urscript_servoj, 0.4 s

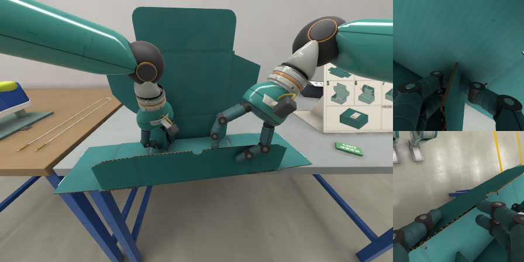R joints 55 44 -45 92 93 -77 -35, 441 -69 866, -15 56 -81, 20 82 53, 47, tips 0 -32 146, 12 32 147, -12 31 147. L joints 81 37 -86 82 66 -67 20, 548 105 800, 27 4 -96, -63 76 -15, 0, tips 0 9 143, 12 -8 144, -12 -5 145. Torso joints 482. Base. Head 0 32. Camera 196 1 1060, 85 0 -52, 0 -100 0
servoj([0.9588, 0.7615, -0.7854, 1.6050, 1.6151, -1.3457, -0.6043]) # right
rq_move(161) # right
set_thumb([0.000, -0.032, 0.146]) # right
set_index([0.012, 0.032, 0.147]) # right
set_middle([-0.012, 0.031, 0.147]) # right
servoj([1.4161, 0.6484, -1.5004, 1.4318, 1.1443, -1.1628, 0.3409]) # left
rq_move(255) # left
set_thumb([0.000, 0.009, 0.143]) # left
set_index([0.012, -0.008, 0.144]) # left
set_middle([-0.012, -0.005, 0.145]) # left
set_torso([0.482])
set_base([0.000, 0.000, 0.0000])
set_head([0.0005, 0.5514])

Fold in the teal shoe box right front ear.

servoj([0.9535, 0.7288, -0.8130, 1.6273, 1.5906, -1.3418, -0.5991]) # right
rq_move(165) # right
set_thumb([0.000, -0.030, 0.145]) # right
set_index([0.012, 0.031, 0.146]) # right
servoj([1.4024, 0.6261, -1.5101, 1.4067, 1.1387, -1.1446, 0.3303]) # left
rq_move(254) # left
set_thumb([0.000, 0.000, 0.140]) # left
set_index([0.012, -0.001, 0.143]) # left
set_middle([-0.012, 0.000, 0.143]) # left
set_torso([0.480])
set_base([0.000, 0.000, -0.0003])
